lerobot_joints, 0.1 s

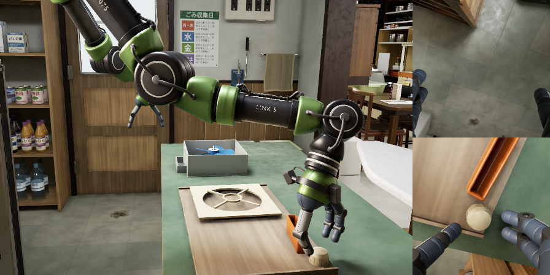R joints 34 32 53 -22 -103 -50, 528 -541 57, 18 5 -98, 95 26 19, 48, tips 0 -33 146, 12 33 147, -12 32 147. L joints 41 32 52 -27 -114 -45, 442 593 68, 0 0 -100, -100 0 0, 126, tips 0 75 145, 12 -74 147, -12 -74 147. Torso joints 719. Base. Camera 65 -1089 427, 36 90 -24, 93 -37 2
{"right_j1.pos": 33.6, "right_j2.pos": 31.5, "right_j3.pos": 52.9, "right_j4.pos": -22.1, "right_j5.pos": -103.4, "right_j6.pos": -50.4, "right_grip.pos": 38, "right_thumb_x.pos": 0.0, "right_thumb_y.pos": -33.0, "right_thumb_z.pos": 145.6, "right_index_x.pos": 11.5, "right_index_y.pos": 32.8, "right_index_z.pos": 147.2, "right_middle_x.pos": -11.5, "right_middle_y.pos": 32.3, "right_middle_z.pos": 147.0, "left_j1.pos": 40.9, "left_j2.pos": 32.3, "left_j3.pos": 52.0, "left_j4.pos": -27.3, "left_j5.pos": -114.0, "left_j6.pos": -45.4, "left_grip.pos": 100, "left_thumb_x.pos": 0.0, "left_thumb_y.pos": 75.2, "left_thumb_z.pos": 145.4, "left_index_x.pos": 11.5, "left_index_y.pos": -74.1, "left_index_z.pos": 146.5, "left_middle_x.pos": -11.5, "left_middle_y.pos": -74.1, "left_middle_z.pos": 146.5, "t1.pos": 719.3, "forward.pos": 0.0, "left.pos": 0.0, "turn_left.pos": 0.0}

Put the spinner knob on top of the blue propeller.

{"right_j1.pos": 33.6, "right_j2.pos": 32.8, "right_j3.pos": 47.0, "right_j4.pos": -21.5, "right_j5.pos": -99.4, "right_j6.pos": -47.9, "right_grip.pos": 38, "right_thumb_x.pos": 0.0, "right_thumb_y.pos": -32.9, "right_thumb_z.pos": 145.6, "right_index_x.pos": 11.5, "right_index_y.pos": 32.4, "right_index_z.pos": 147.2, "right_middle_x.pos": -11.5, "right_middle_y.pos": 32.7, "right_middle_z.pos": 146.9, "left_j1.pos": 40.9, "left_j2.pos": 32.3, "left_j3.pos": 52.0, "left_j4.pos": -27.3, "left_j5.pos": -114.0, "left_j6.pos": -45.4, "left_grip.pos": 100, "left_thumb_x.pos": 0.0, "left_thumb_y.pos": 75.2, "left_thumb_z.pos": 145.4, "left_index_x.pos": 11.5, "left_index_y.pos": -74.1, "left_index_z.pos": 146.5, "left_middle_x.pos": -11.5, "left_middle_y.pos": -74.1, "left_middle_z.pos": 146.5, "t1.pos": 719.3, "forward.pos": 0.2, "left.pos": 0.0, "turn_left.pos": 0.0}
